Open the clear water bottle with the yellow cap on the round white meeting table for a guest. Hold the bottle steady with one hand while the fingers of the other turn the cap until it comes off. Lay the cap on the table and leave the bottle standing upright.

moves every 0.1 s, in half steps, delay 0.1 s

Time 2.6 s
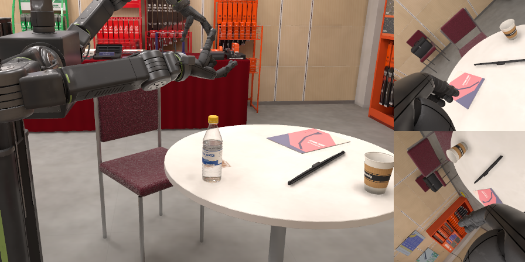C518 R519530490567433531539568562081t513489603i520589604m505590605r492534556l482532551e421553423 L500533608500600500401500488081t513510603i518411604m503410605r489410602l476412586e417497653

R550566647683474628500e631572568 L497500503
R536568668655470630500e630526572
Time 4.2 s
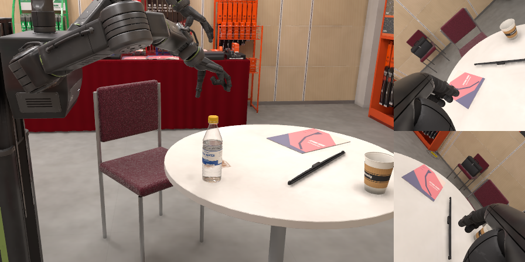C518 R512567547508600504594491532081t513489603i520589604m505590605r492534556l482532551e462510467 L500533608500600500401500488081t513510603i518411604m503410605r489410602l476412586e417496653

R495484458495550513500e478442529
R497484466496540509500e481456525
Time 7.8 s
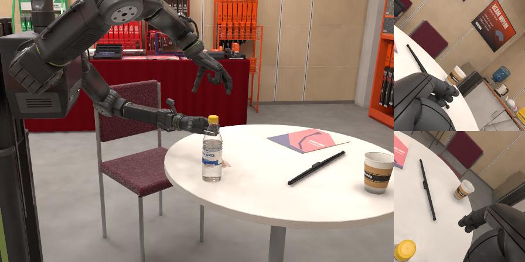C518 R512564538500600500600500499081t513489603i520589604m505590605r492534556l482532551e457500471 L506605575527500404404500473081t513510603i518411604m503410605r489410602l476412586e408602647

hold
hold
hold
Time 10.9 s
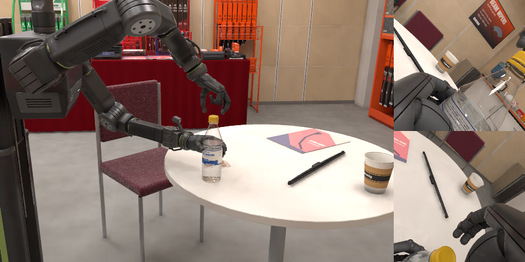C518 R514582549500600500600500492043t513511605i520567605m505567605r492534556l482533550e466507486 L514614548527500404404500473056t514495605i518426605m503426605r489426602l477425592e418610625

hold
hold
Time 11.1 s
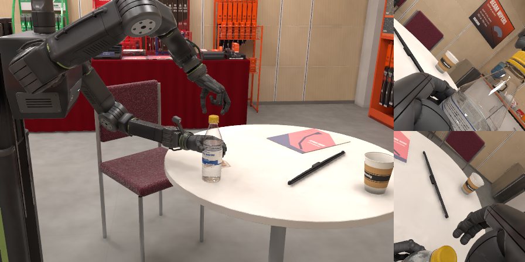C518 R514582549500600500600500492043t513511605i520567605m505567605r492534556l482533550e466507486 L514613548527500404404500473056t514494605i517426605m503426605r489426602l477425592e418610625

hold
Lt500469494l500503501
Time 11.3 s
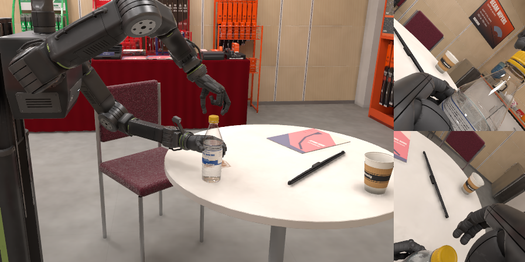C518 R514582549500600500600500492043t513511605i520567605m505567605r492534556l482533550e466507486 L514613548527500404404500473056t514494605i517426605m503426605r489426602l477425592e418610625

R498498498
R498502498
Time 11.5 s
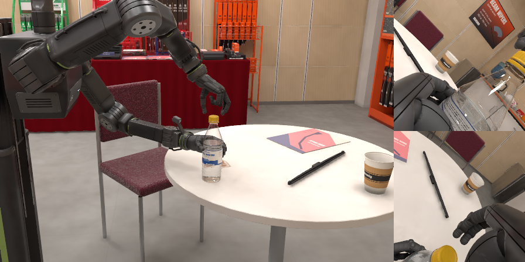C518 R514582549500600500600500492043t513511605i520567605m505567605r492534556l482533550e466507486 L514613548527500404404500473056t513495605i517426605m503426605r489426602l477426592e418610625

R500510500
R500518500t500501500i500499500m500499500
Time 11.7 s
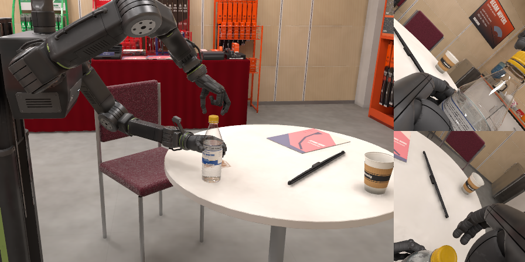C518 R514583549500600500600500492043t513511605i520567605m505567605r492534556l482533550e466508486 L514613548527500404404500473056t513495605i517426605m503426605r489426602l477426592e418610625

R500522502
R498518500t500503500
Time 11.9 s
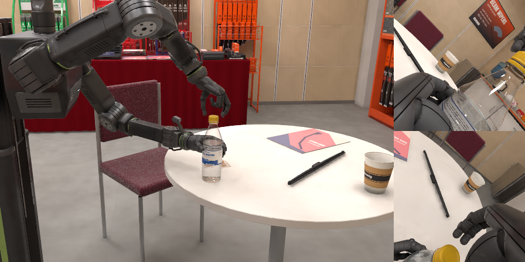C518 R514585549499600500600501491042t513512605i520566605m505566605r492534556l482533550e467509486 L514613548527500404404500473056t513495605i517427605m503426605r489426602l477426592e418610625

R498514500t500510499i500496500m500496499r500500498l500500499 Lt499468494l500501500
Rt500503500i500498500m500498500r500500499
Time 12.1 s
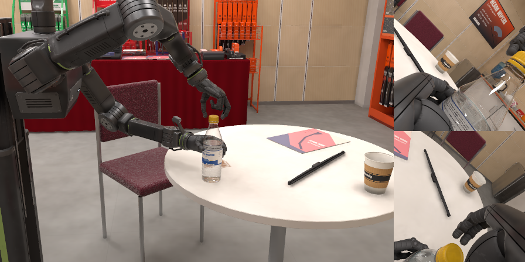C518 R515586549500600500600500492037t513515604i520565605m505565605r492534555l482533550e467509487 L514613548527500404404500473056t513495605i517427605m503426605r489426602l477426592e418610625

R498504500t500499500l500499500
Rt500496500i500501500m500501500r500500501l500500501
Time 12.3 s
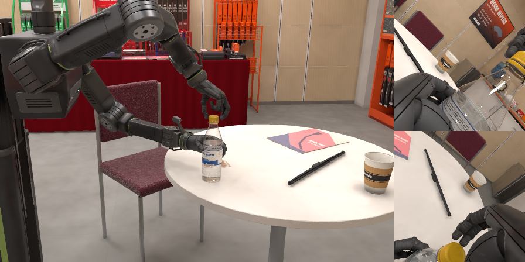C518 R514587549500600500600500492035t513516604i520564605m505564605r492534555l482533550e467510487 L514613548527500404404500473056t513495605i517426605m503426605r489426602l477426592e418610625

Rt500502500i500497500m500497500 Li500517499r501504500l500503501
Rt500509500i500491500m500492500
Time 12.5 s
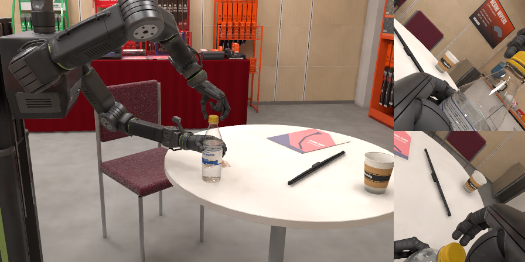C518 R515587549500600500600500492036t513515604i520564605m505564605r492534555l482533550e468510487 L514613548527500404404500473056t513495605i517427605m503426605r489426602l477426592e418610625

Rt500512500i500488500m500488500
Rt500503500i500498500m500498500
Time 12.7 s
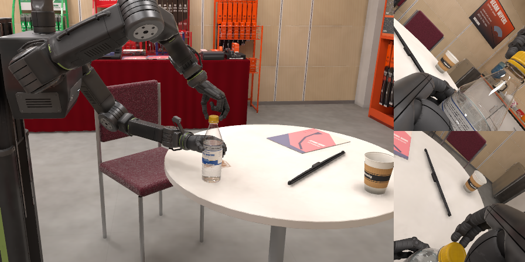C518 R514587550500600500600500492026t513519605i520557606m505558606r492534556l482533550e468510487 L514613548527500404404500473056t513495605i517426605m503426605r490426602l477426592e418610625

Rt501514496i499497498m500496497r500500498l500500498 Ll501502500
Rt503527490i498491496m500491495l501500498
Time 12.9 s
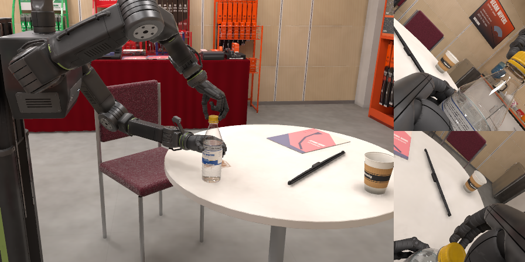C518 R514587550500600500600500492026t513519605i520557605m505559605r492534555l482533550e468510487 L514613548527500404404500473056t513494605i517426605m503426605r490426602l477426592e418610625

Rt503532486i498487495m499486493r500500497l501500498
R498498498500488498500t502526490i499488497m499487495l501500498
